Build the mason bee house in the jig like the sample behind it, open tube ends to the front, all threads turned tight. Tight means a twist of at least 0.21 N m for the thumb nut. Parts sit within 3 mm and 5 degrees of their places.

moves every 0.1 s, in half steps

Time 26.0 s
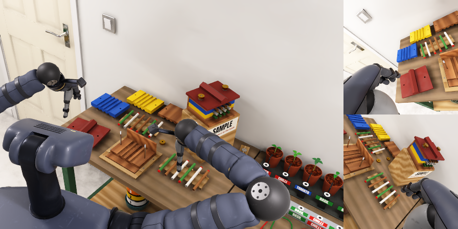C537 R527713472500600500517500599096t515488623i521606624m504606625r487607622l472604602e567653380 L424707525500600500483500401096t515512623i521394624m504394625r487393622l472396602e352695476

hold
B500500504
B500500513
B500500526
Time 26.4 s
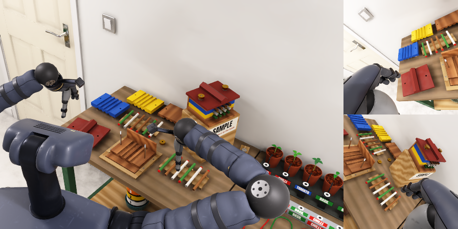C537 R525713474500600500515500599096t515488623i521606624m504606625r487607622l472604602e567653382 L421707525500600500485500401096t515512623i521394624m504394625r487393622l472396602e350695475

L496500500 B500500539
R495498502 B500500551
B500500561
L496500499 B500500568
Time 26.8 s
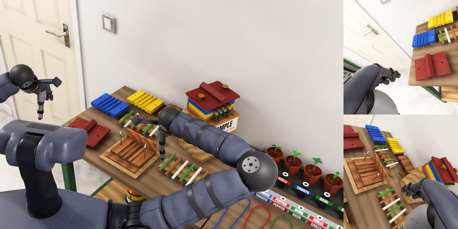C537 R508712486500600500499500600096t515488623i521606624m504606625r487607622l472604602e564653400 L397707520500600500501500400096t515512623i521394624m504394625r487393622l472396602e337695461

R498500499 B500500573
B500500576
B500500577
B500500576
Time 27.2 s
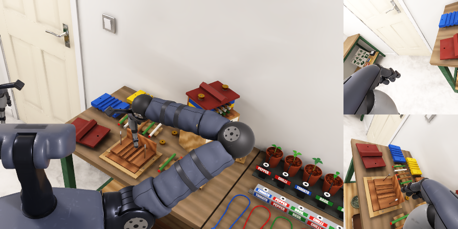C537 R481712498500600500476500597096t515488623i521606624m504606625r487607622l472604602e556653427 L366707506500600500523500403096t515512623i521394624m504394625r487393622l472396602e321695436

B500500572
B500500566
B500500558
B500500548
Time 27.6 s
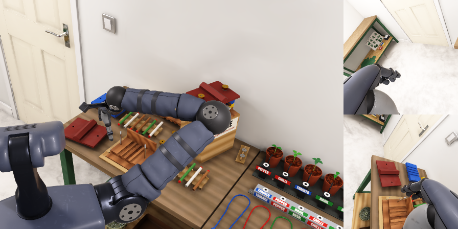C537 R457712503500600500458500591096t515488623i521606624m504606625r487607622l472604602e543653449 L342707489500600500541500409096t515512623i521394624m504394625r487393622l472396602e311695410

B500500537
B500500524
R504500500 L504500501 B500500511
L505500504 B503500502
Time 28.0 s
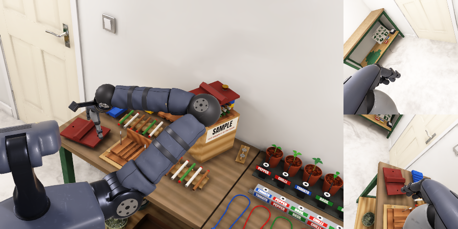C537 R449712504500600500453500588096t515488623i521606624m504606625r487607622l472604602e537653457 L336707483500600500547500412096t515512623i521394624m504394625r487393622l472396602e309695400

B510500500
B520500500
B529500500
B537500500
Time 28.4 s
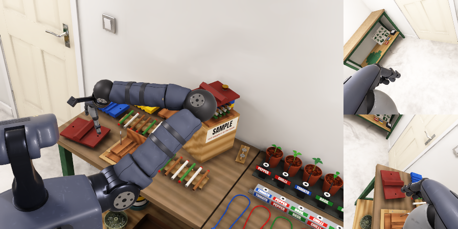C537 R446712512500600500453500588096t515488623i521606624m504606625r487607622l472604602e534653463 L332707492500600500547500412096t515512623i521394624m504394625r487393622l472396602e305695407

B545500500
L499500502 B552500500
B557500500
B562500501
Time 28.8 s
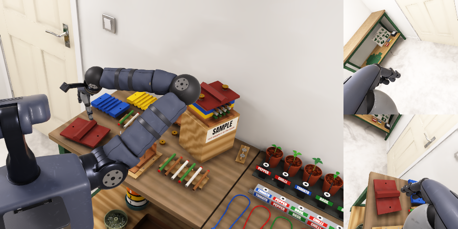C537 R435712532500600500453500588096t515488623i521606624m504606625r487607622l472604602e524653482 L321707512500600500547500412096t515512623i521394624m504394625r487393622l472396602e295695426

B566500501
B569500501
B570500500
R502500501 B571500500
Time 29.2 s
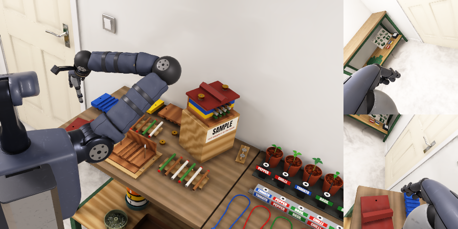C537 R420713559500600500453500588096t515488623i521606624m504606625r487607622l472604602e510653508 L306707538500600500547500412096t515512623i521394624m504394625r487393622l472396602e281695451

B570500501
B568500501
B565500501
B561500500
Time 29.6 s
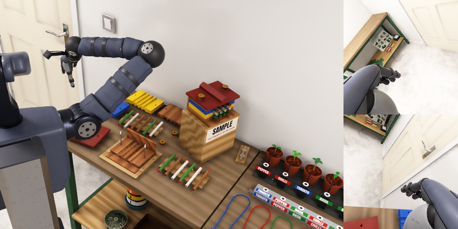C537 R406713584500600500452500588096t515488623i521606624m504606625r487607622l472604602e496653534 L292707563500600500547500412096t515512623i521394624m504394625r487393622l472396602e268695477

B556500500
B550500500
B542500501
B534500501
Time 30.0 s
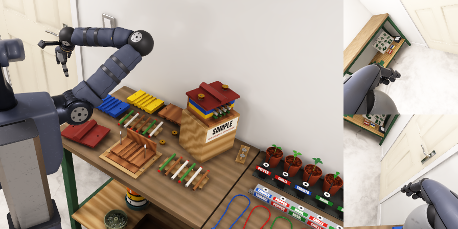C537 R396713603500600500452500588096t515488623i521606624m504606625r487607622l472604602e486653553 L283708582500600499547499412096t515512623i521394624m504394625r487393622l472396602e257695496

B526500500
B518500500
B509500500
B502500497
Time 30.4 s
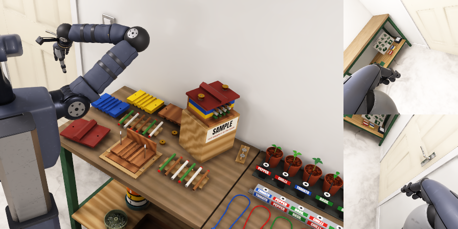C537 R393713608500600500452500588096t515488623i521606624m504606625r487607622l472604602e482653561 L279708587500600499547500412096t515512623i521394624m504394625r487393622l472396602e253695503

B499500490
B499500480
B500500470
B500500462
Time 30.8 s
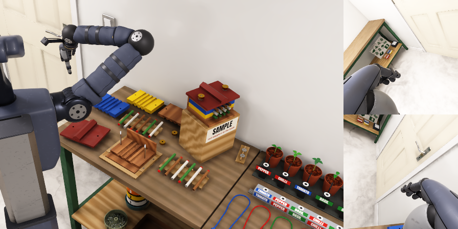C537 R402712607500600500458500591096t515488623i521606624m504606625r487607622l472604602e486653555 L287707593500600500541500409096t515512623i521394624m504394625r487393622l472396602e255695510

R503502503 L503500503 B500500454
L504500501 B500500446
B500500439
B500500433
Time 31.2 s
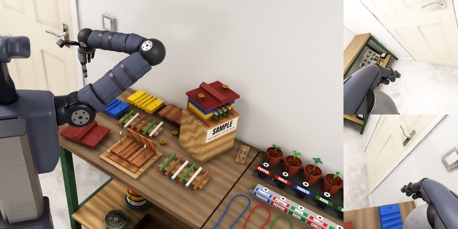C537 R423712602500600500474500597096t515488623i521606624m504606625r487607622l472604602e497653539 L308707608500600500526500403096t515512623i521394624m504394625r487393622l472396602e261695530

B500500429
B500500424
R501500498 B500500421
L503498499 B500500418
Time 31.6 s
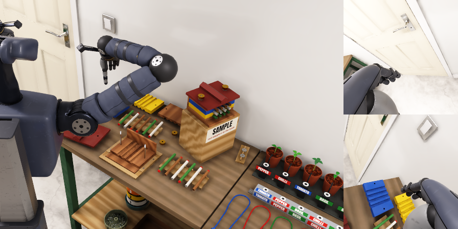C537 R450713590500600500496500600096t515488623i521606624m504606625r487607622l472604602e507654512 L339707623500600500503500400096t515512623i521394624m504394625r487393622l472396602e276695556

B500500417
B500500417
B500500418
B500500420
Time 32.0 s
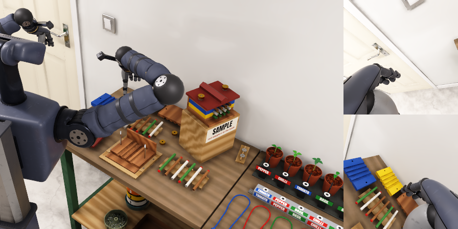C537 R476713571500600500521500598096t515488623i521606624m504606625r487607622l472604602e512654482 L376707630500600500479500402096t515512623i521394624m504394625r487393622l472396602e298695581

B500500424
B500500428
B500500433
B500500438
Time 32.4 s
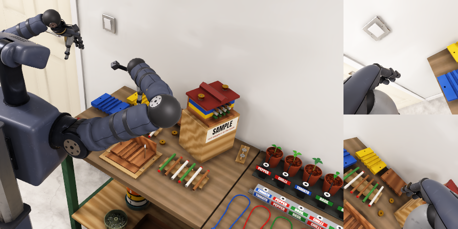C537 R493713550500600500541500591096t515488623i521606624m504606625r487607622l472604602e509654454 L408707628500600500459500409096t515512623i521394624m504394625r487393622l472396602e322695598

B500500446
L496500500 B500500453
B500500462
B500500470
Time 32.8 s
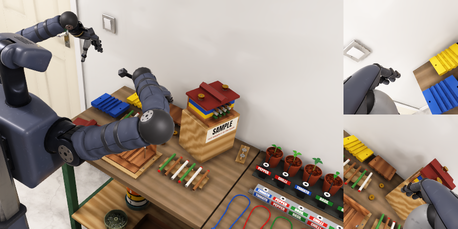C537 R501713535500600500553500585096t515488623i521606624m504606625r487607622l472604602e504654437 L427707624500600500447500415096t515512623i521394624m504394625r487393622l472396602e340695606

R499498504 B500500479
L497500501 B500500488
R497500503
R497500501
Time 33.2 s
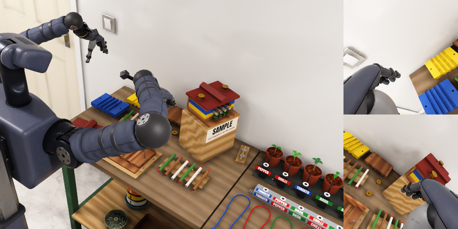C537 R503713532500600500555500583096t515488623i521606624m504606625r487607622l472604602e502653432 L431707623500600500444500417096t515512623i521394624m504394625r487393622l472396602e345695607

L497500501
hold
hold
hold
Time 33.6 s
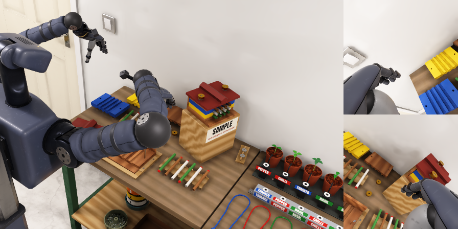C537 R503713532500600500555500583096t515488623i521606624m504606625r487607622l472604602e502653432 L431707623500600500444500417096t515512623i521394624m504394625r487393622l472396602e345695607

R500504500 L500504500
R500514500e500514500 L500514500e500514500
R500530500e500532500 L500530500e500532500
R500546500e500544500 L500546500e500544500
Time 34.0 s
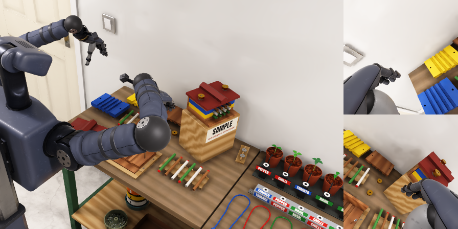C537 R503717532500600500555500583096t515488623i521606624m504606625r487607622l472604602e502656432 L431712623500600500444500417096t515512623i521394624m504394625r487393622l472396602e344698607

R500554500e502546501 L500554500e497550501
R500550500e502544501 L500550500e498546499
R500544500e500542500 L500542500e500542500
R500540500e500542500 L498540499e500542500
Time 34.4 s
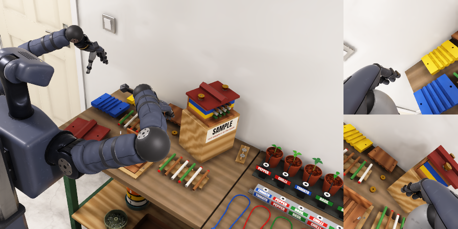C537 R503728532500600500555500583096t515488623i521606624m504606625r487607622l472604602e503666433 L431723623500600500444500417096t515512623i521394624m504394625r487393622l472396602e344708607

R500538500e500542500 L500538500e500540500
R500528500e497540497 L500528500e504534500
hold
hold
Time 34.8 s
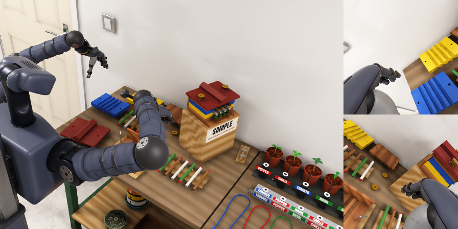C537 R503732532500600500555500583096t515488623i521606624m504606625r487607622l472604602e502674432 L431727623500600500444500417096t515512623i521394624m504394625r487393622l472396602e345715607

hold
hold
hold
hold
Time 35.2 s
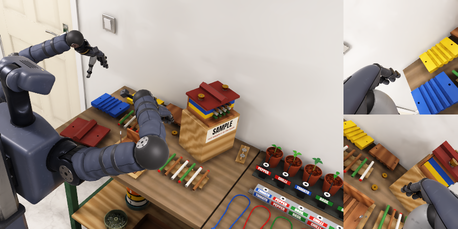C537 R503732532500600500555500583096t515488623i521606624m504606625r487607622l472604602e502673432 L431727623500600500444500417096t515512623i521394624m504394625r487393622l472396602e345715607

Li499500500m500508500r500502501
Li497500500m500530494r500525500l501510505
Li495500500m501553474r501555484l504540505
Li495500500m502551453r502560458l507562484
